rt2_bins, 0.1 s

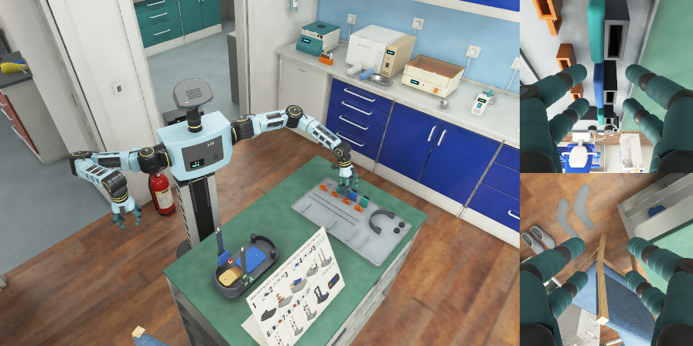R 253 -400 234, 0 0 -100, 26 97 0, 37, tips 19 -27 132, 19 27 131, -19 27 131, -19 -27 131. L 459 645 72, 39 11 -92, -26 97 0, 33, tips 19 24 132, 19 -25 131, -19 -25 131, -19 25 131. Base. Camera 1306 -394 1314, -64 37 -67, 51 86 -1

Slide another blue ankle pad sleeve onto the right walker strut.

0 128 128 128 128 128 128 170 128 128 128 128 128 128 128 128 128 128 128 128 128 128 124 128 128 128 178 128 128 128 128 128 128 128 128 128 128 128 128 128 128 128
